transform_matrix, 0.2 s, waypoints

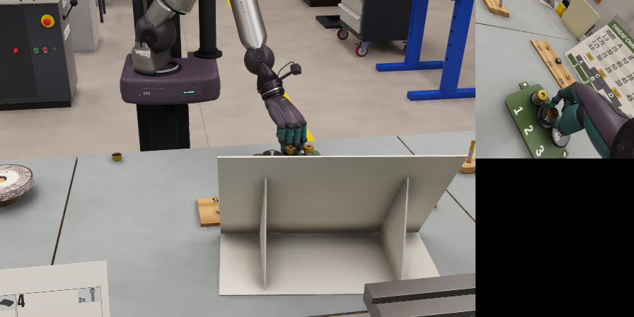R 401 340 58, 0 1 -100, 85 52 1, 5, tips 4 33 123, 23 61 125, 7 45 69, -10 42 62, -21 41 56. Base. Camera 1657 86 699, -88 8 -47, 9 100 0
matrix: -0.524 0.852 0.005 0.401 0.852 0.524 0.006 0.340 0.002 0.007 -1.000 0.058; gripper: 0.005; thumb: 0.004 0.033 0.123; index: 0.023 0.061 0.125; middle: 0.007 0.045 0.069; ring: -0.010 0.042 0.062; little: -0.021 0.041 0.056
base: 0.000 0.000 0.000

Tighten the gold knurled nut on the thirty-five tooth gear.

matrix: -0.520 0.854 0.004 0.402 0.854 0.520 0.004 0.339 0.001 0.006 -1.000 0.057; gripper: 0.000; thumb: 0.019 0.045 0.119; index: 0.018 0.048 0.120; little: -0.022 0.041 0.056
